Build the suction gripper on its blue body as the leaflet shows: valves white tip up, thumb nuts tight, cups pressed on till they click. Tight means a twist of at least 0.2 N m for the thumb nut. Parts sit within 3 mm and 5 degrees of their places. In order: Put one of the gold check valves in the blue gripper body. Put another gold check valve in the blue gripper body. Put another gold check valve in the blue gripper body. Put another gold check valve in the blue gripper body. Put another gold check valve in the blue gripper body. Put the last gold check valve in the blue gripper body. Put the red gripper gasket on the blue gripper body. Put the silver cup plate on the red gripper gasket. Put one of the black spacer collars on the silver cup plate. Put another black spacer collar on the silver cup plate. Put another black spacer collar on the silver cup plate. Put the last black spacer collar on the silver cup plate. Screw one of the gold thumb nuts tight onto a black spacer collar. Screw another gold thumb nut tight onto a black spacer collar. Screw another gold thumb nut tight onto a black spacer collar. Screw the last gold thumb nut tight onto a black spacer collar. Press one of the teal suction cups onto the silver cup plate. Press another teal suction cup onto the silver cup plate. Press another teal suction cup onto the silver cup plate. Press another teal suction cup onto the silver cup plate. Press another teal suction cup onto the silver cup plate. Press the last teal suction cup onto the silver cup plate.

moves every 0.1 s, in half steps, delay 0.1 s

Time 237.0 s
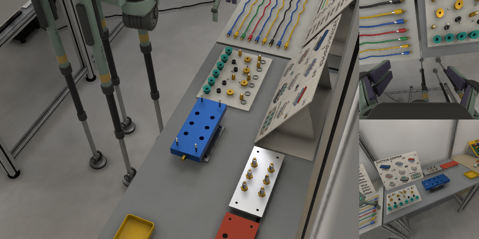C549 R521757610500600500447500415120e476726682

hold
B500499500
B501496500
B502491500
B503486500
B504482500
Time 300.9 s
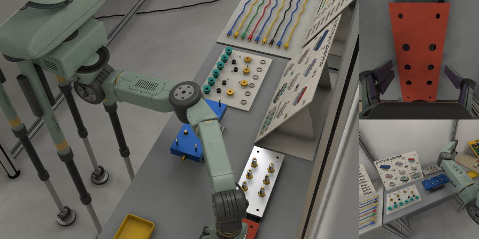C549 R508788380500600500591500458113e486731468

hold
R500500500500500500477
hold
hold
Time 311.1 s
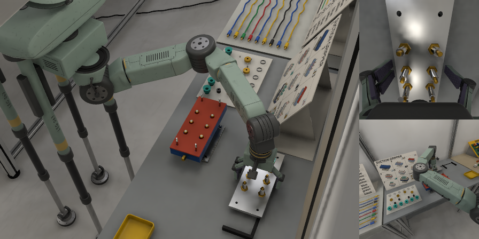C549 R535789438500600500591500458113e498732521

hold
hold
hold
hold
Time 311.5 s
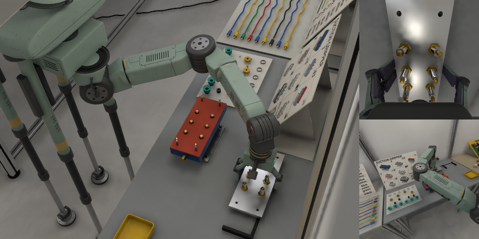C549 R535789438500600500591500458100e498732521

hold
hold
hold
hold
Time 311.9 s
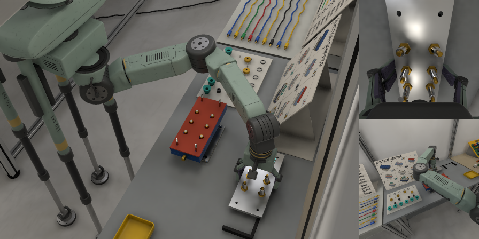C549 R535789438500600500591500458100e498732521

hold
R500484500
R496468501
R481446509
R462432518
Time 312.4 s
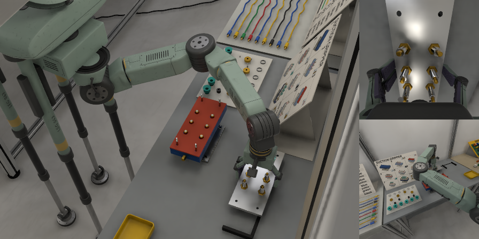C549 R533783439500600500591500458100e498729522

R442426526
R429430532
R425434536
R423434535
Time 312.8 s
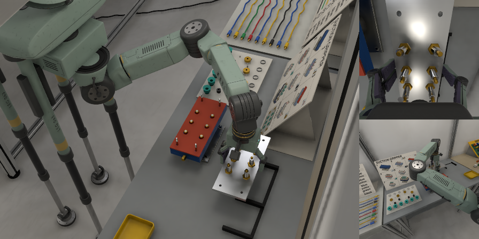C549 R519769445501600500591499459100e494721531

R418444537
R413458541
R417472554
R428484569
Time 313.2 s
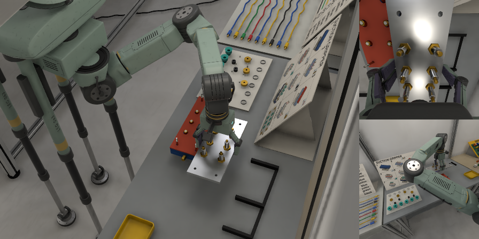C549 R502760454501600500591499458100e488715543

R450490584
R473490592
R485490590
R489492580
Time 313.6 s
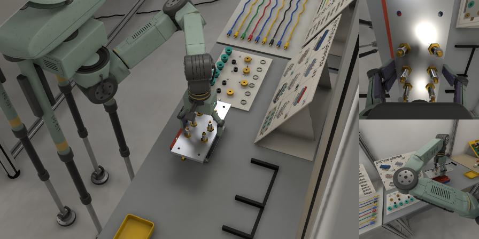C549 R494759473501600499591499458100e480717561

R490500563
R494508546
R496512528
R498510510
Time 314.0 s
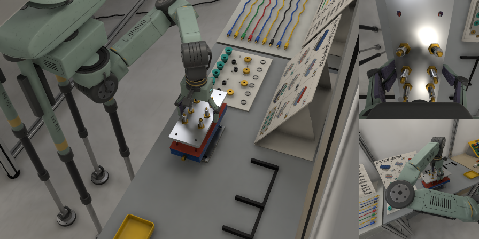C549 R492761483500600500591500458100e475721570

R500506503
hold
R500498500
hold
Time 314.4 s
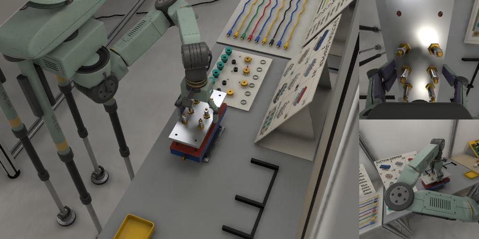C549 R492763484500600500591500458100e475721570

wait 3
R499498501
R499502501
R499504501
R500506500
R500506500
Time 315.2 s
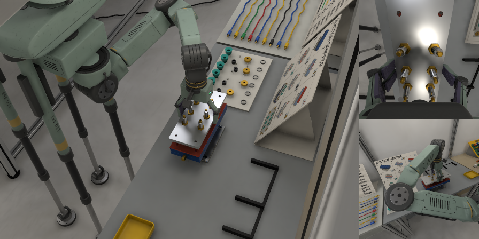C549 R492764484500600500591500458100e475722571

R500504500
R500500500
hold
hold
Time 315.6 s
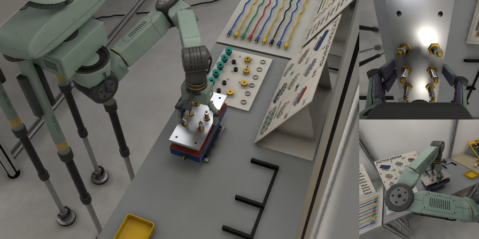C549 R492765484500600500591500458100e475723571

R499506501
R499516501
R500522500
R500522500
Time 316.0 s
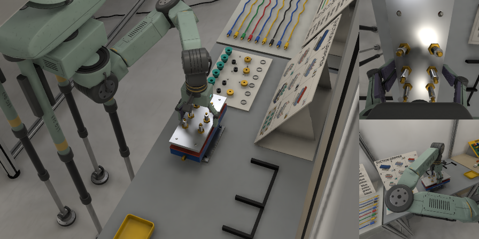C549 R492768484500600500591500458100e475724571

R500528500e498506504
R500536500
R500528500
hold
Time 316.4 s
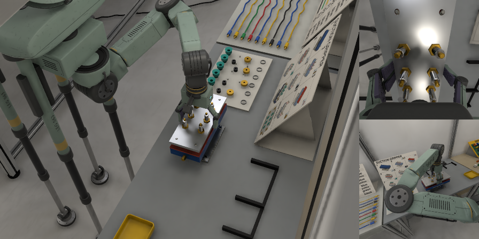C549 R492771484500600500591500458099e475725571

hold
hold
hold
hold
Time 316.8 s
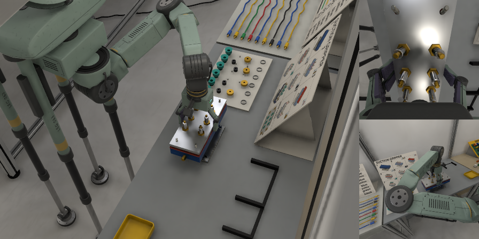C549 R492772484500600500591500458099e475725571

R500498500
R500500500
hold
R500502500
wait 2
R500500500
R500502500500500500514
hold
R500500500
R499498499499500499496
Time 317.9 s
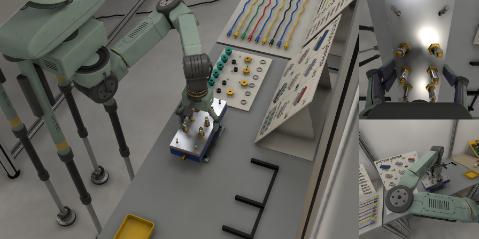C549 R492773484499600500591501458106e475726571

hold
hold
hold
hold
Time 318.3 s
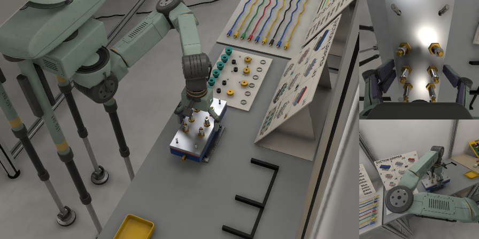C549 R492772484500600500591500458100e475726572

hold
R500502500500500500514
hold
hold
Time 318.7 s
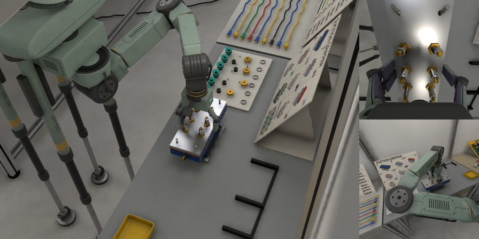C549 R492773484500600500591500458105e475726572

hold
hold
hold
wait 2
R500482500
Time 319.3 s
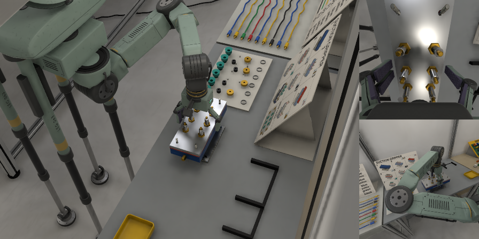C549 R492773484500600500591500458114e475726572

R500462500500500500460
R501436501500500500460
R504422510500504500460
R515434540501516501460e478482515
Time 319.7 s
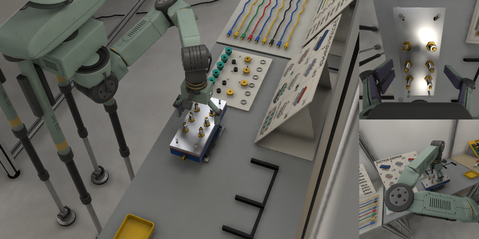C549 R493760484500600499590499457104e474720571

R528458575501530501460e454490542
R537482596500536500460e435492557
R539494602500538500460e433494554
R541504604501538499460e431496549
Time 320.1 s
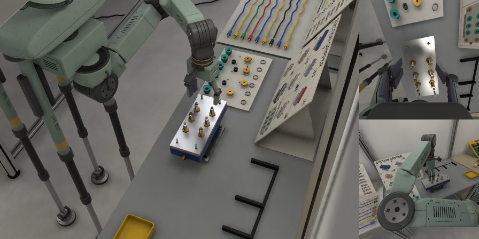C549 R500754503500600499577500436069e462719581

R541512604501538499460e433494542
R538522601501536499465e445508537
R537532596501538499500e450510532
R537548594501538499500e456518529
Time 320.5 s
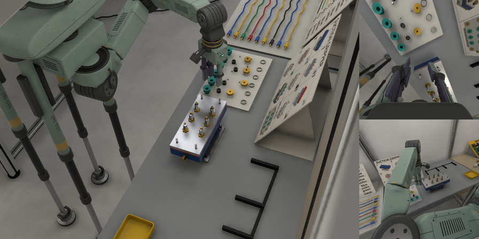C549 R508759525500600499556499417033e449720590

R532558585501536499500e469532526
R528558575500534500500e474524519
R525556566503532500500e475512514
R520546552501524499500e484512509
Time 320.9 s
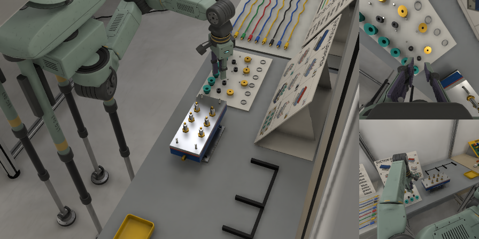C549 R515771542500600500533500406025e443725594

R514538536501514499500
R509530522501508499500
R504520507
R501512501
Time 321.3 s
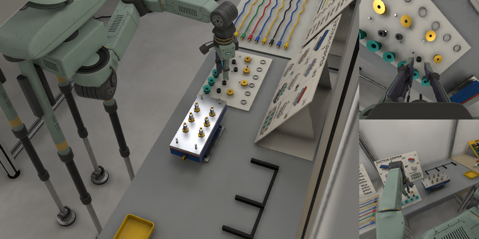C549 R517778547500600500526500403025e441729596

R501506501
R500502500
hold
R500500500
hold
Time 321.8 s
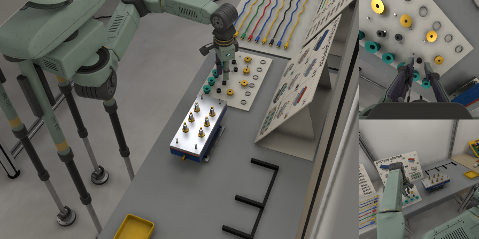C549 R517779547500600500526500403025e441729596

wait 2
R501512499
R501524499
R501530499
R500530500
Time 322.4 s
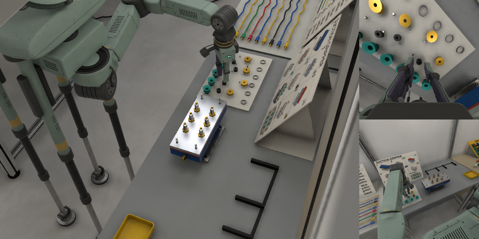C549 R517782547500600500526500403025e442731596

R500526500
R500518500
R500508500
hold
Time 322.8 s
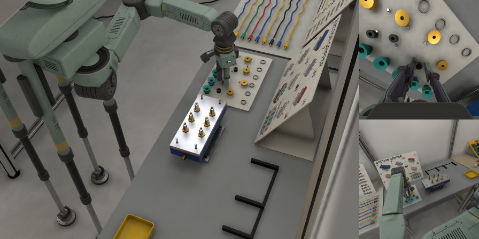C549 R517787547500600500526500403025e442733597

hold
R500502500499500501482
hold
hold
R499502499500500500500
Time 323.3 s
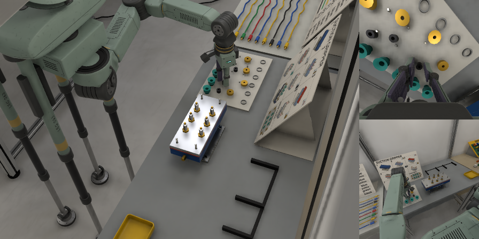C549 R517787547500600500526500403015e442733597

hold
hold
hold
hold
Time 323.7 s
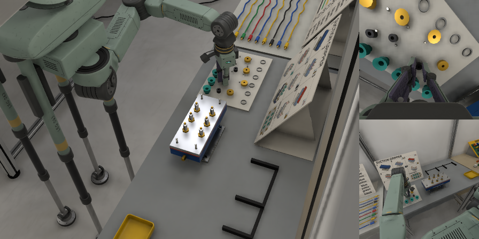C549 R517787547500600500526500403013e442733597

hold
hold
R500486500
R499466499
R496444487
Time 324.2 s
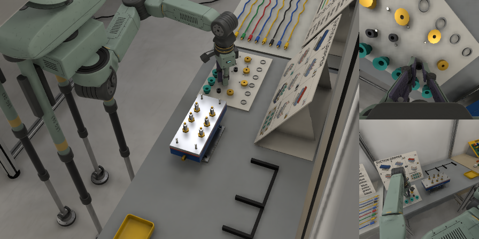C549 R517785547500600500526500403013e442732596

R491432470
R484434447
R476440424
R474444413
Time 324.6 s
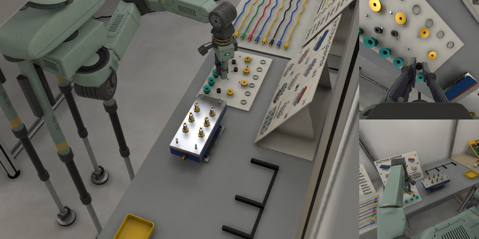C549 R514771539500600500526500404013e445723593

R473444411
R473446414
R473450411e531454463
R470458402e547472460
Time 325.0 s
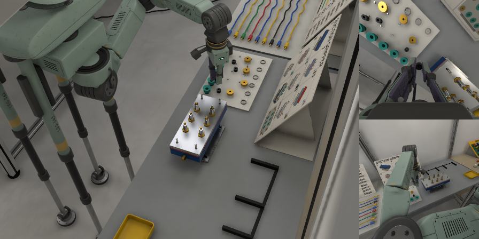C549 R508759519500600500526500404013e452714586

R470472400e560494459
R470484400e559494454
R469492398e566504448
R468496397e565500441
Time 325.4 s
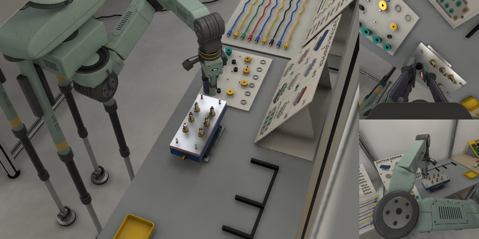C549 R502753498500600501526501404013e465712575

R468500397
R469500398
R469500398e551488426
R472500407e556506425
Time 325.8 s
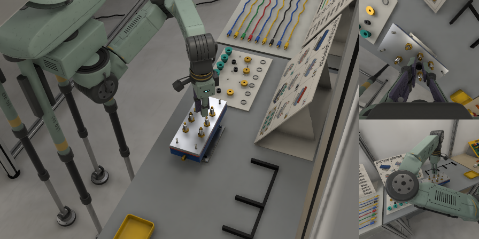C549 R495753476500600501526501404013e476709560

R475502417e544504433
R481512438
R485520457
R493522477
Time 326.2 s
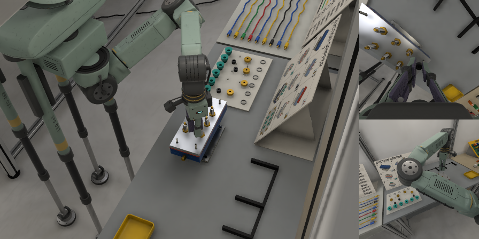C549 R490755460500600501526501403013e483709547

R498520491
R500512497
hold
R500502500
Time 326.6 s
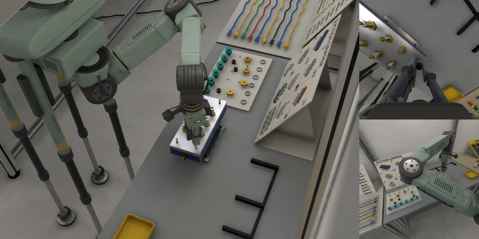C549 R489758457500600500526500403013e484710547

hold
hold
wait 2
R500504500e504508499
R501510499e511520498
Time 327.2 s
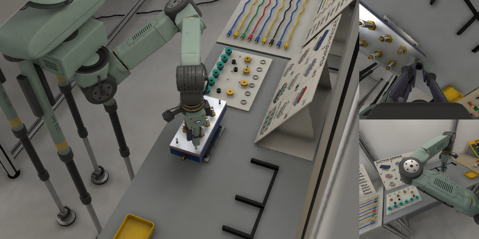C549 R489759457500600500526500403013e485711547

R501514499e514528498
R500516500e513528499
R499520501e508520500
R500522500e506512500
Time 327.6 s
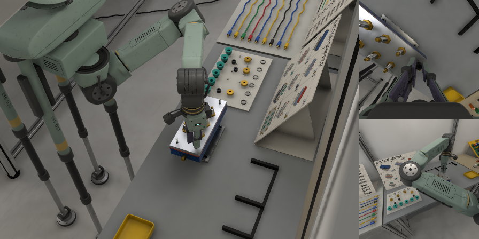C549 R489762457500600500526500404013e487716547

R500518500
R499514499
hold
hold
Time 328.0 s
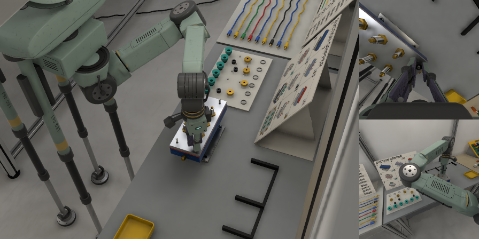C549 R489765457500600500526500404013e488717547

hold
R499500499500500500514
R499500499500500500511
hold
hold
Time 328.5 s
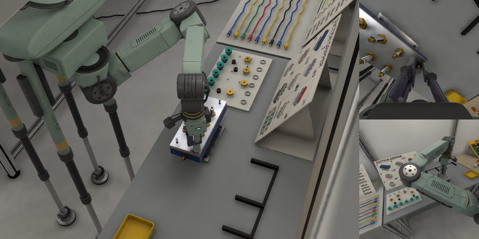C549 R489765457500600500526500403022e488717546

hold
hold
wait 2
R500482500
R501464504
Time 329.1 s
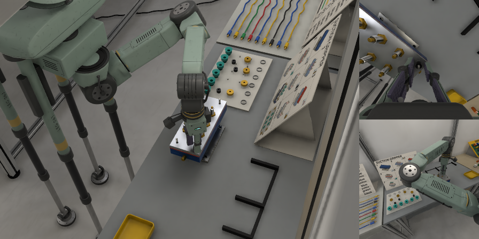C549 R489764457500600500526500403024e488717546

R507452523
R518452546
R528468575
R535488595
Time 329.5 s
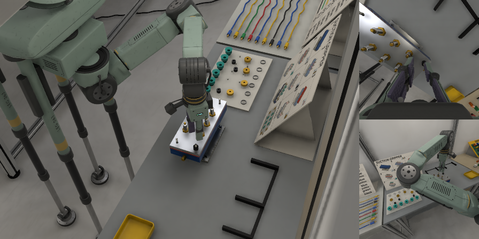C549 R493754467500600500526500404024e483715554

R539500602
R538502604e447510578
R538502606e434494576
R538500604e438498565
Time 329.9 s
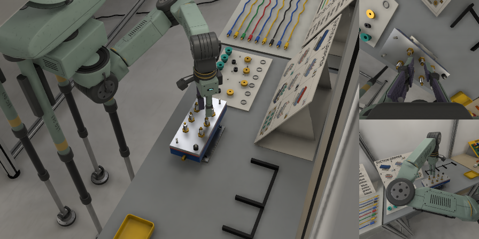C549 R501755489500600500526500403024e472719571

R539504602e435492557
R539512602e440500553
R537518602e448514547
R537526602e443504541
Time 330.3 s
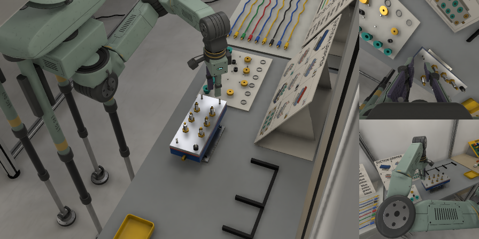C549 R509757511500600500526500403024e460720583

R538532601e448504534
R537534596e462520529
R537536596e469530528
R535538598e466514523
